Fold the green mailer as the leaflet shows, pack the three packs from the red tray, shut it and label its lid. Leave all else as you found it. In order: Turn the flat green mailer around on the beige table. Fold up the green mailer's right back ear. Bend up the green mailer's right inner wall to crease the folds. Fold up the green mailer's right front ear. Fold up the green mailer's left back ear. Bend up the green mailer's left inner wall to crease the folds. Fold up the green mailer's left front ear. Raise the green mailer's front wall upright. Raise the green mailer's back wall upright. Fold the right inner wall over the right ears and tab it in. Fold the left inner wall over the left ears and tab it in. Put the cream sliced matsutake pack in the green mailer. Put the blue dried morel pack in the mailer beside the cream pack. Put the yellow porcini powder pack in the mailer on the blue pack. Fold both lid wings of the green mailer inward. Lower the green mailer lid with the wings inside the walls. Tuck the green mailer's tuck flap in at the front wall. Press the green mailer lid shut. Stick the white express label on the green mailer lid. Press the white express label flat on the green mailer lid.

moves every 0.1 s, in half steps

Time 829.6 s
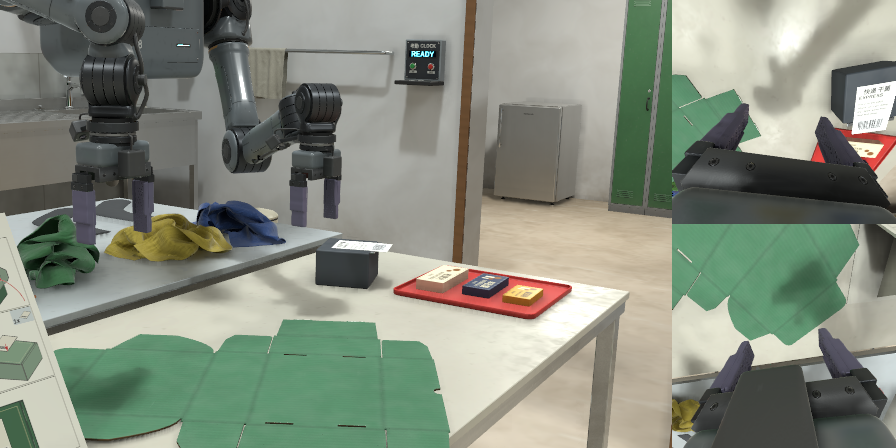C511 R422566546500600500446500416094e356469562 L490578643500600500554500584094e450554718

hold
L501498499499502499500
L509494489497508494500
L520488475494516486500
L533478459490528476500
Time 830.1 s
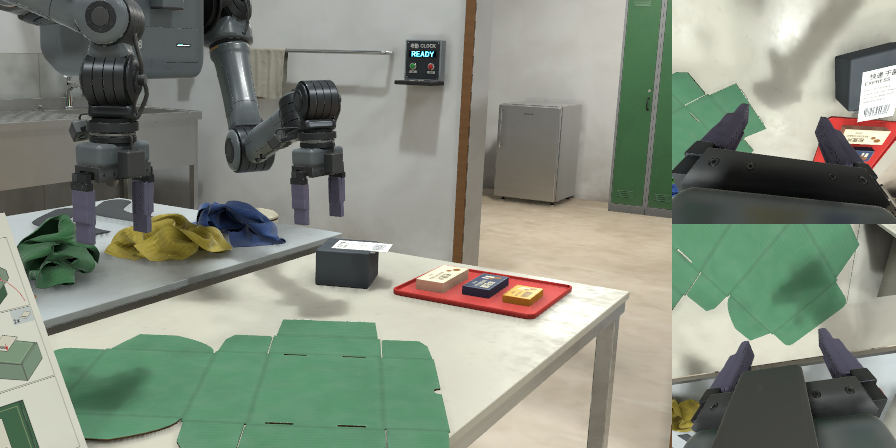C511 R422566546500600500446500416094e356469562 L493576639508600496562498578094e452553718

L542466442488542467500
L546454427488554459500
L546444413486564452500
L542434403488574445500
L534428397492582438500
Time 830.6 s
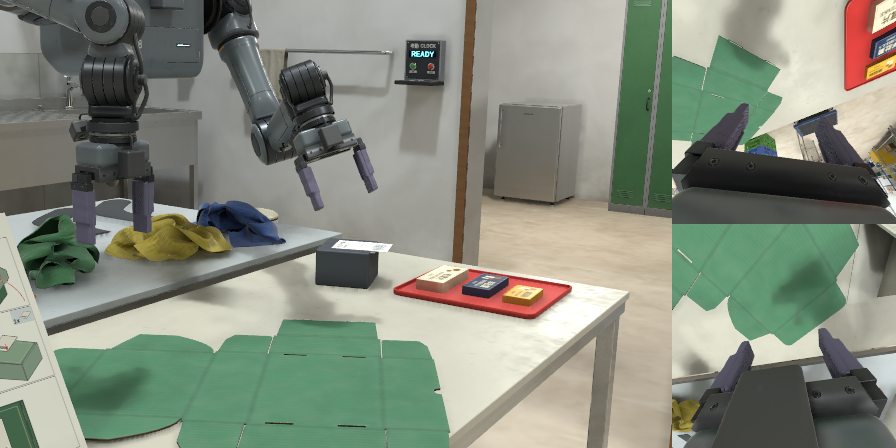C511 R421566546500600500446500416094e356469562 L505561616541586470589468532094e466547715

L522426394496590433500e581454497
L508432397505596431500e576448498
L494444408512600427500e579438501
L485460422518602427500e581430505
L482482445525602428500e578424508
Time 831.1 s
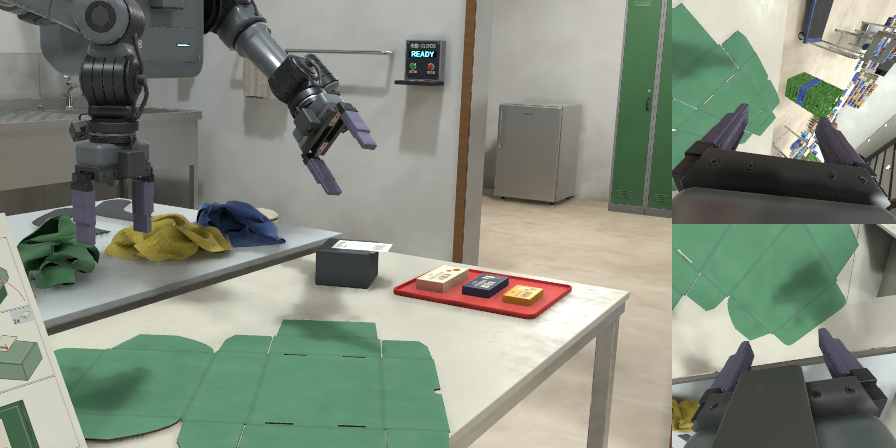C511 R422566546500600500445500416094e356469562 L505546592547562437551423462094e488531714

L486502469532598432500e573418512
L497522497537592438500e568416515
L511536523540588444500e562414520
L528544548543582452500e554412523
L542542568544572459500e546412525
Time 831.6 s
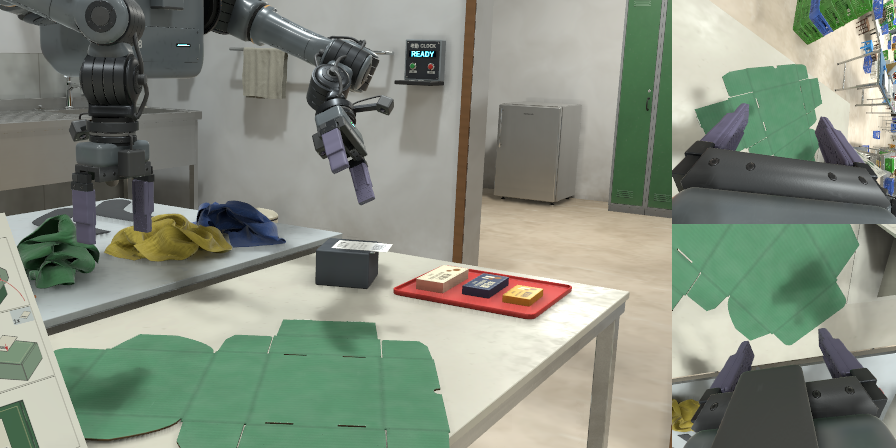C511 R422566546500600500446500416094e356469562 L507554596519569430450446433094e506507719

L553536583544562468500e538416524
L558528591541552476500e529426524
L560518593537544483500e524430527
L554512590531536489500e518440524
L546504581527528493500e513448521
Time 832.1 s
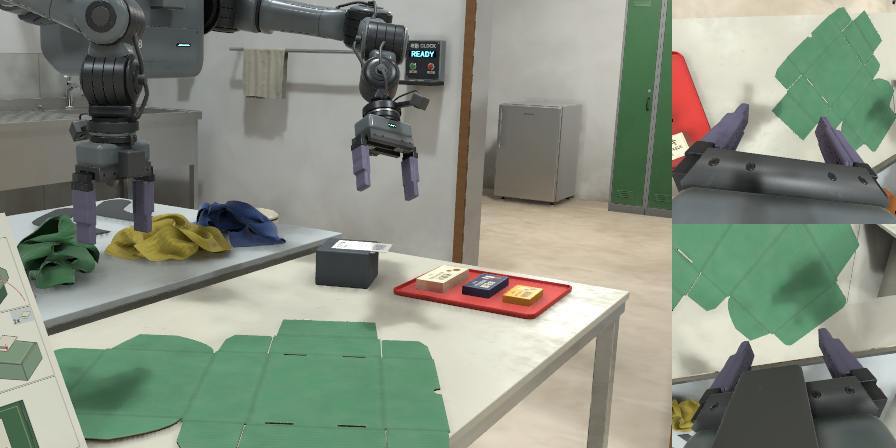C511 R422566546500600500446500416094e356469562 L523560620507587452416479451094e514487726

L537500570523522497500e508460517
L529496553516514499500e507470513
L518496533510508499500e504480504
L507498516506504500500
hold
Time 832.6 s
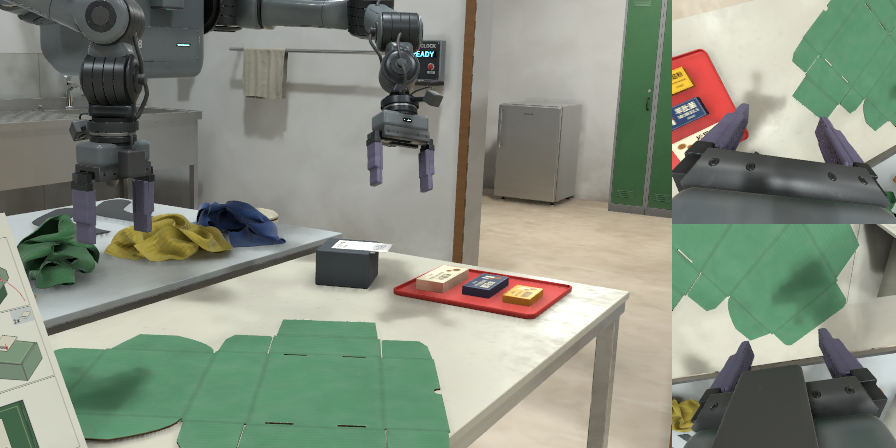C511 R422566546500600500446500416094e356469562 L528559631503592461411485458094e516480729

hold
hold
hold
R507498513499486499487
R515498530497470497475
R528496551497448497500
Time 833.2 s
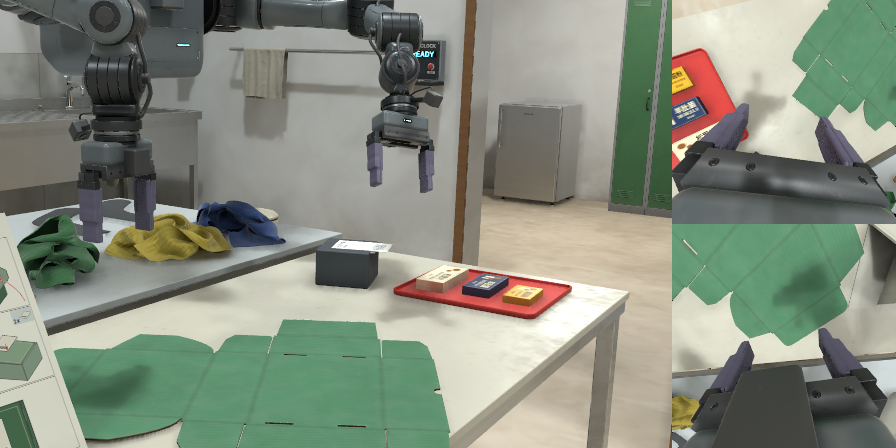C511 R423566549501600499455500411093e356469562 L528559630503592461411485457094e516480729

R539494568496428496463
R546492578494418494500
R546492584493414493480e531486500
R546492587492412494500e537478500
R547492585490412496487
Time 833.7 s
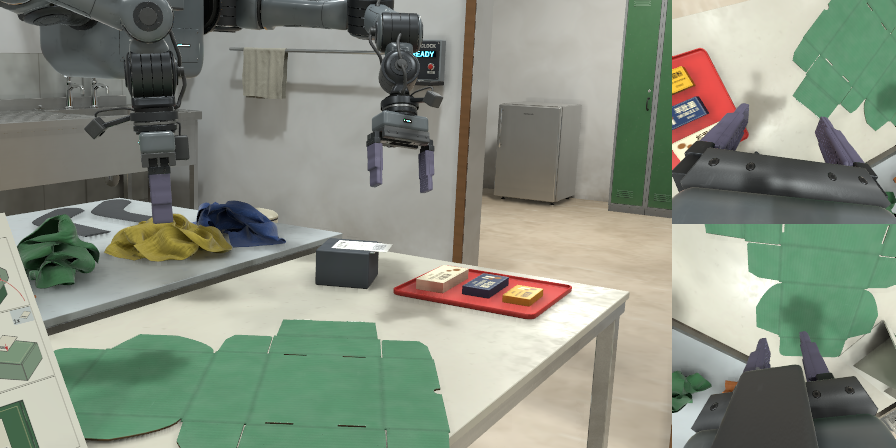C511 R435564571508600496531494405044e363466562 L528559630503592461411485457094e516480729

R547492585490412496500
R547494585487414496487
R547494585486414497500e571480509 L500500500
R547492585486412497489e578472516
R547492585483414497500e582478521
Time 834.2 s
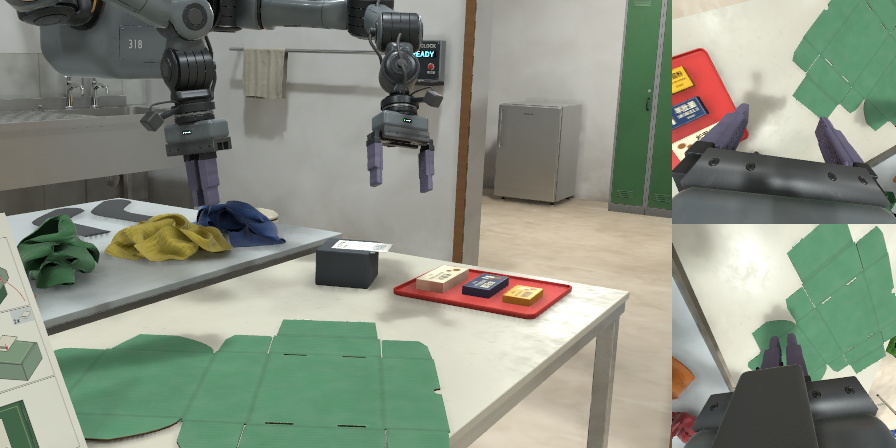C511 R447562592515599493587484454012e382460564 L528559630503592461411485457094e516480729

R546492584482416498494e583480525
R544492582482418498500
R542492574482424498500
R531496557486442500500
R519496537492464500500
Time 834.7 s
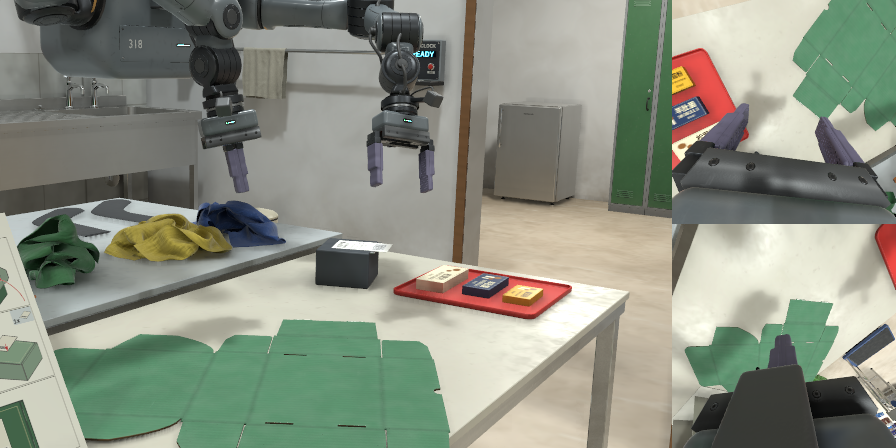C511 R460560615523597490592482535000e403456572 L528559631503592461411485457094e516480729

R510498516497482500500
hold
hold
hold
B500499499
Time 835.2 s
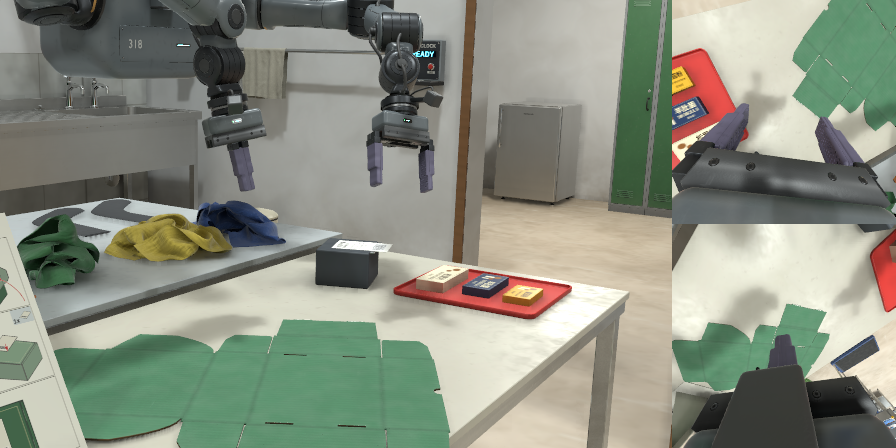C511 R461560617524597491589482542000e405456573 L528559630503592461411485457094e516480729

B503493490
B509482474
B515471457
B518463444
R498498496 B519459439
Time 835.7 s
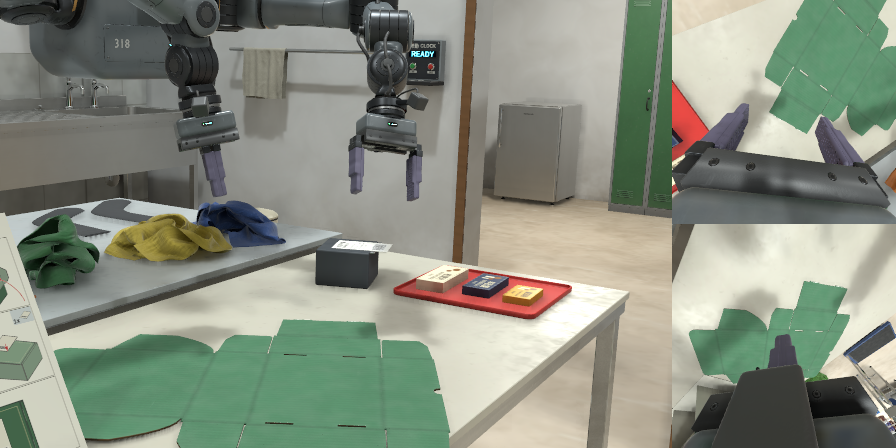C511 R448560597522597488593482531000e387456560 L517559602499592461406485469094e516480701

B518460442
B515466451
B511478465
B504493483
hold
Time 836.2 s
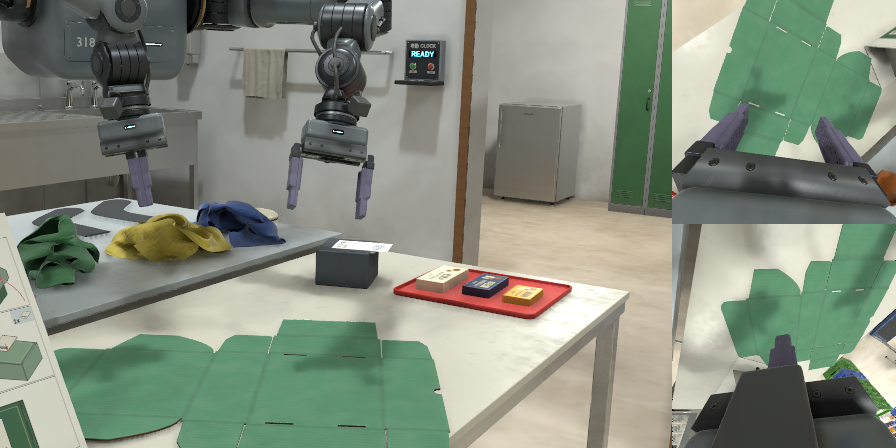C511 R427559571520597485597482516000e361456546 L495559565492592461402485484094e511480665

hold
hold
hold
hold
hold
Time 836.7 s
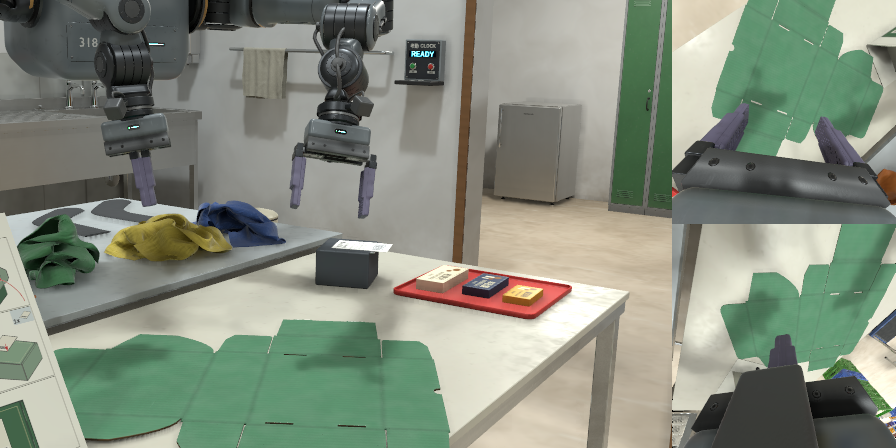C511 R428560573520597485597482516000e362456547 L496559567492592461402485484094e511480666

hold
hold
R500506500 L500506500
R500518500e500518500 L500518500e500518500
R500534500e500534500 L500534500e500534500
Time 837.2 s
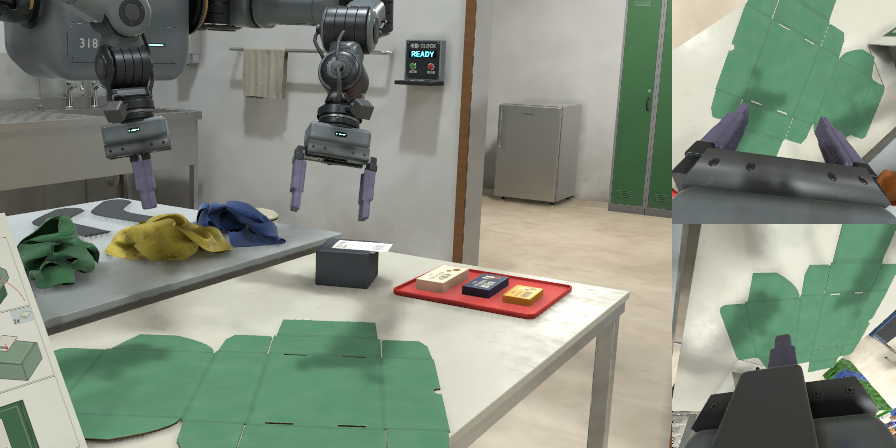C511 R428561573520597485597482516000e362458546 L497561567492592461402485484094e511482666

R499546502e500544500 L499546502e500544500
R500550500e503548499 L500550500e500546500
R500548500e501546498 L500546500e500544500
R500540500e500540500 L500538500e500540500
R500538500e500538500 L500538500e500540500
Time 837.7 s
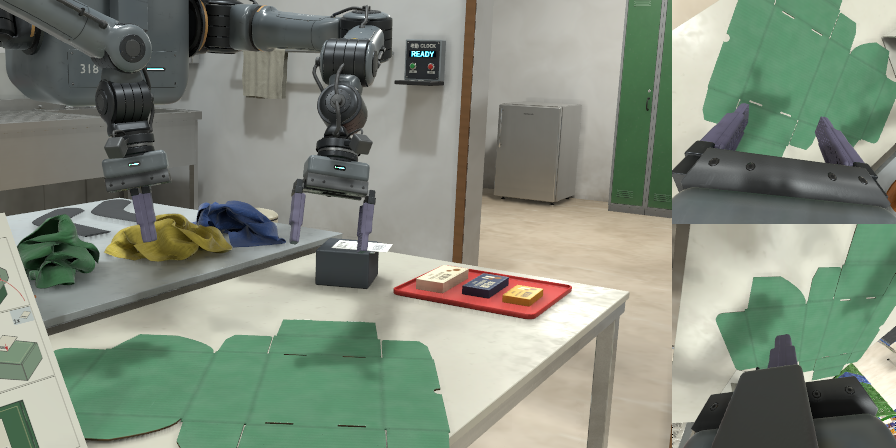C511 R428573573520597485597482516000e362470546 L496573567492592461402485484094e511494666

R500536500e500536500 L500536500e500536500
R500534500e500534500 L500534500e500534500
R500532500e500534500 L500534500e500534500
R500528500e497532501 L500530500e500532500
R500518500e496522502 L500518500e500524500
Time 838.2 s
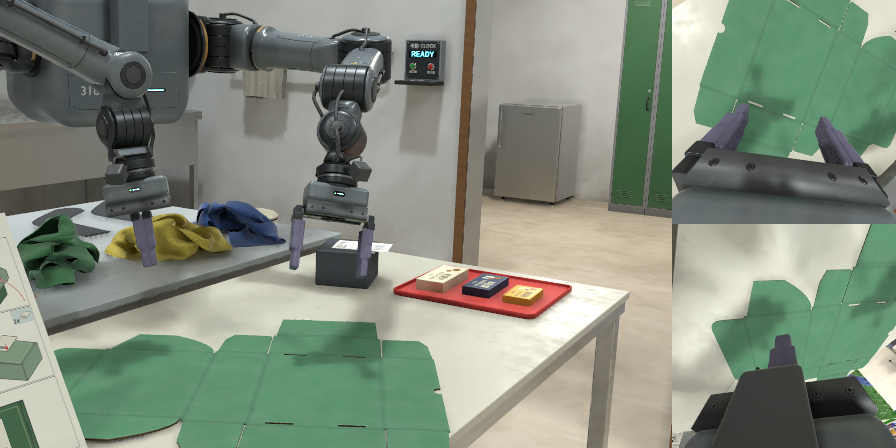C511 R428584573520597485597482516000e362480546 L496583567492592461402485484094e511504666

hold
hold
hold
hold
hold
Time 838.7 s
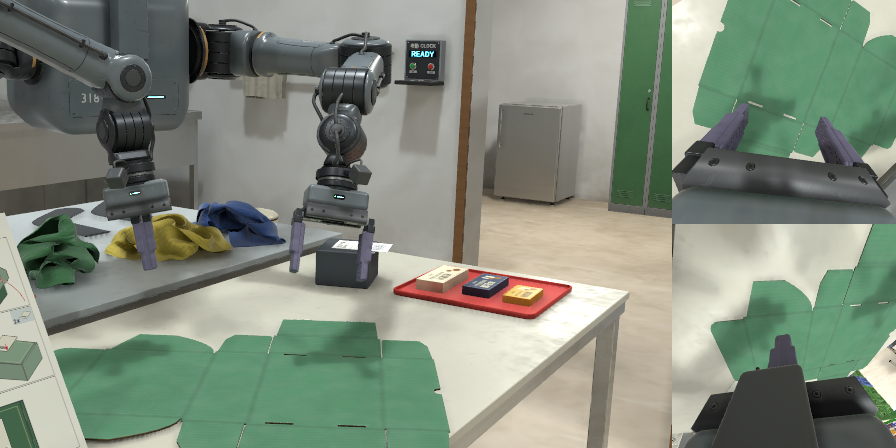C511 R428584573520597485597482516000e362481547 L496584567492592462402485484094e511505666

E508498
E528494
E549490
E557489
E543492
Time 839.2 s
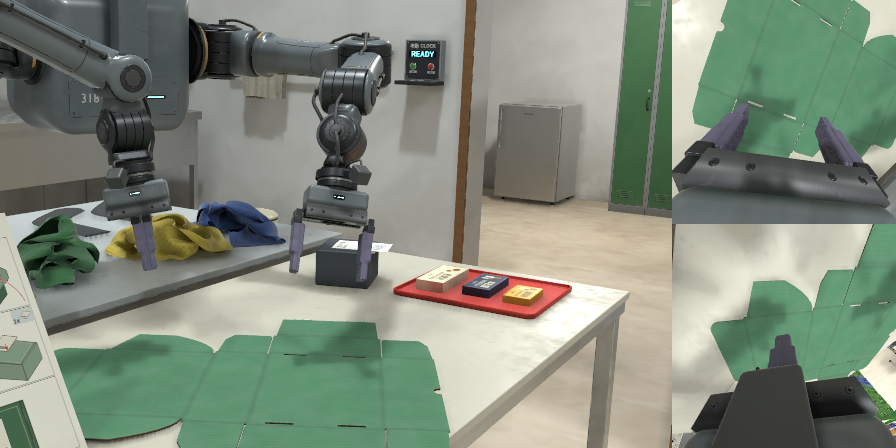C511 R428584573520597485597482516000e362481547 L496584567492592462402485484094e511505666

hold
hold
hold
hold
hold
hold
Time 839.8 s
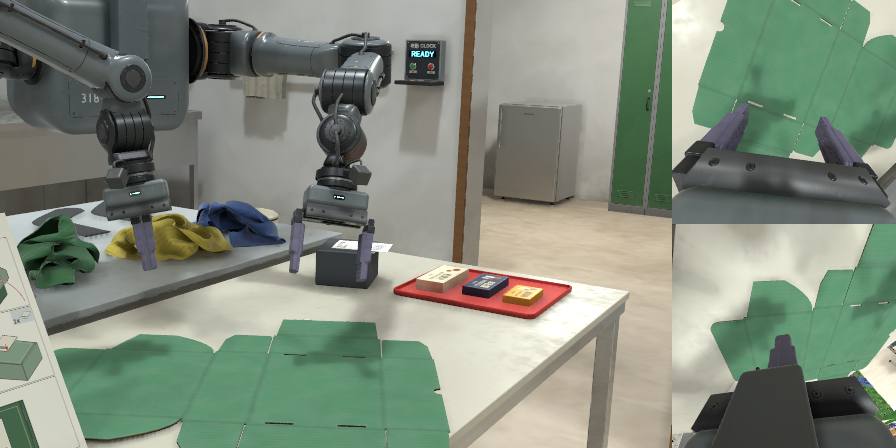C511 R428584573520597485597482516000e362481547 L496584567492592462402485484094e511505666

R500516500 L500516500500500500460
R499534499 L499534499500500500460
R499560499 L497560497500500500460
R498580496 L497580494
R497588497 L498590496500500500460
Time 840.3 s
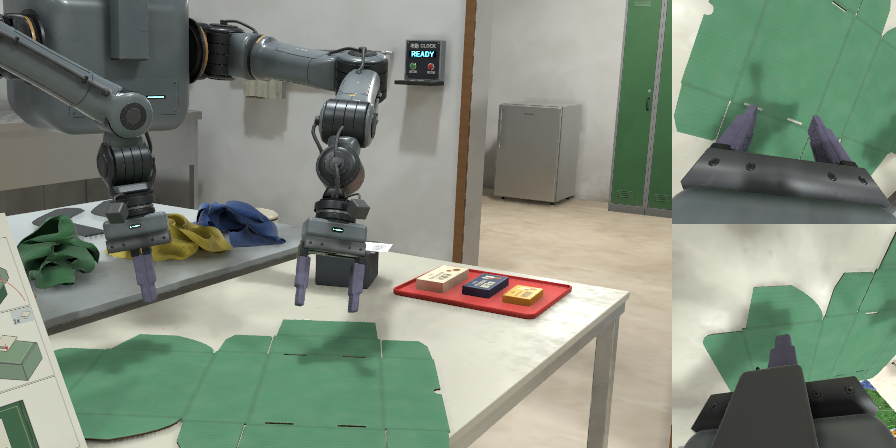C511 R428599573520597485597483516000e364489545 L496599566492592462402485484066e510512664

R497586497 L497588497499500499460
R497574497 L497574497499500499460
R499558499e496554496 L500558500500500500460
R500538500 L501536499500500500470
R500520500 L500520500
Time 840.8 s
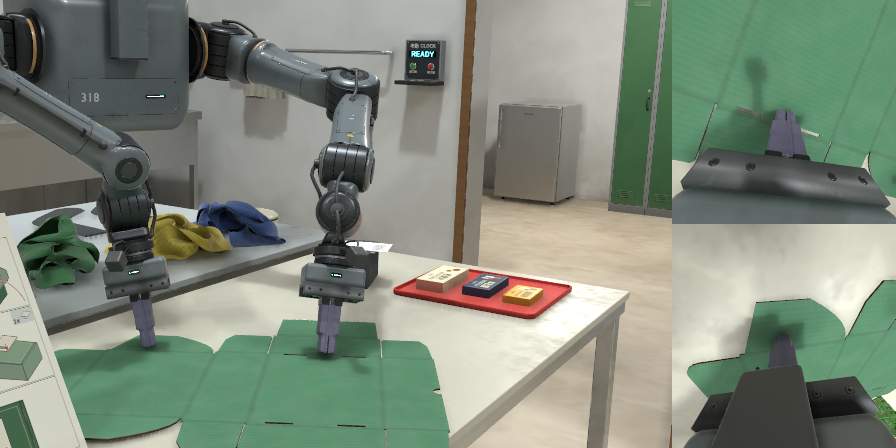C511 R427615572520597485597483516000e366504545 L496614566493592462402486484000e506521661

R501510501 L496512502
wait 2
L496512502
R501510501 L496512504
R502510504501494499500 L498512523499494501500
R503510506500484497500 L498512545499484501500
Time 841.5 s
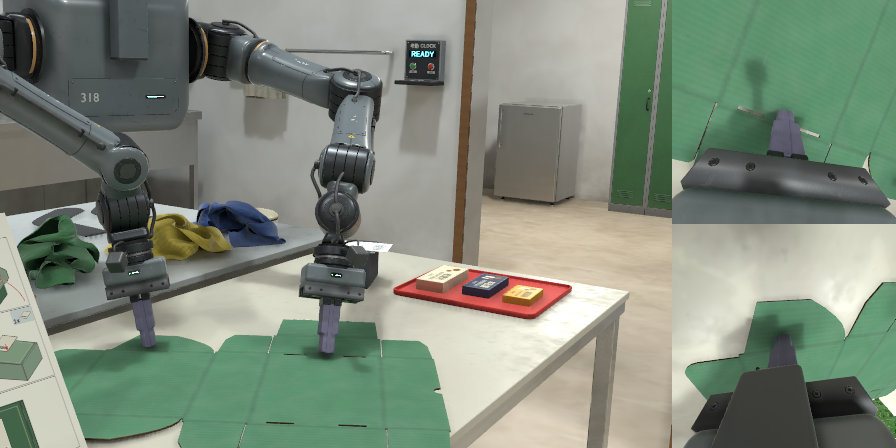C511 R427615572521597487596482520000e365504545 L497614567494591460403485481000e507521663

R504510501499476499500 L499514574501476501500
R503512494500470500500e477510495 L495514589504470501500
R500512486500466500500e467514494 L486514587504466501500
R497512480497466500500e470512494 L479514574503466503500
R495512473497466500500e477500495 L472514561503466503500
